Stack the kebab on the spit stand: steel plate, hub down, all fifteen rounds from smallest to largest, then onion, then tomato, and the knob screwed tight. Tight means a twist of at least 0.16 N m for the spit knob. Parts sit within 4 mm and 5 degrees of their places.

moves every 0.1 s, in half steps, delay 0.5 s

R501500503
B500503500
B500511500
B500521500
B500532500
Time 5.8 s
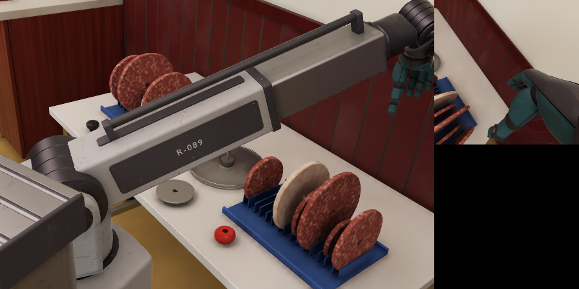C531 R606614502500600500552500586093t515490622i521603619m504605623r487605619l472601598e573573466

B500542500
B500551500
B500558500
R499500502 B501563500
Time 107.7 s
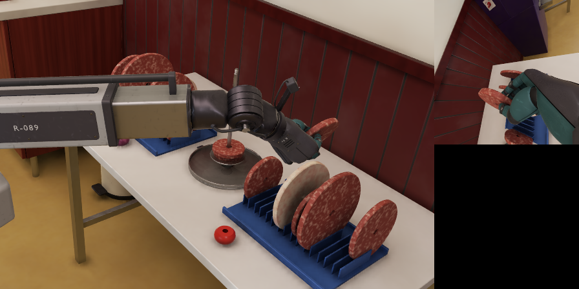C531 R560635493541529586563560450009t515535621i524559622m506560623r492529565l484531556e493609464

R450490607528492525500
R450492607528490525500
R452494608528490525500
R452496608528490525500
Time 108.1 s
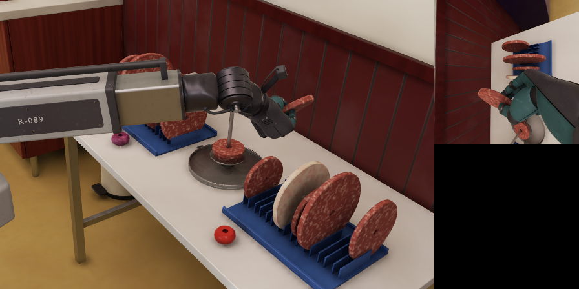C531 R548632514533516593552579467009t515535621i525559622m508560622r492529564l483531556e489607476

R452500608528490525500
R454504609528490525500
R458506600522492522500
R465506587519492521500
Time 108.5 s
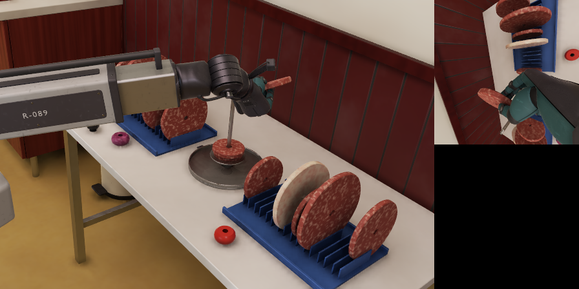C531 R536629538526501596536593490009t515535621i525559622m508560622r492528564l483531556e485607488

R473506567514494516500
R485506544509496509500
R492504525504498504500
R498502513503498504500t504524490m497485492l500500501
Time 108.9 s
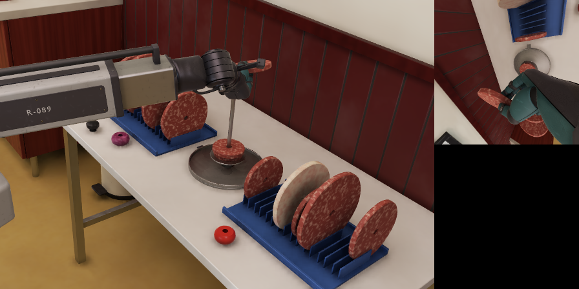C531 R526628560522486597518598510009t515535621i525559622m508560622r492528564l483531556e483610501

R499500506
hold
hold
hold
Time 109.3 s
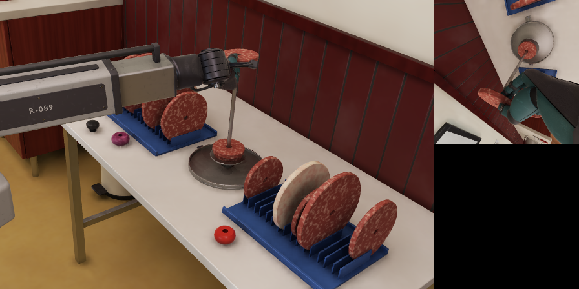C531 R519628574520479596506598520009t515535621i525559622m508560622r492528564l483531556e481613511

R504514502506500501500
R504528502510500503500
R504532500511498505500
R503528499507498504500
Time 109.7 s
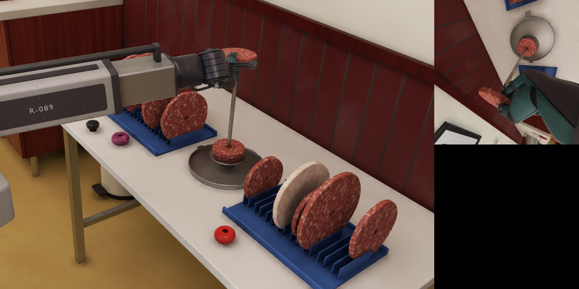C531 R519628576520478596505598521010t516535621i525559622m507559622r492528564l483531556e481614512

R503526499504500502500
R502524501
R501524503
R499526502
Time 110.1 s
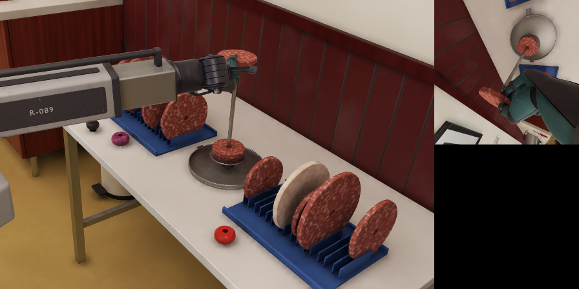C531 R519631576520475595504597525010t516534621i524559622m506559622r492529564l483531556e482617512

R499540502
R502558501
R502580501
R502594501
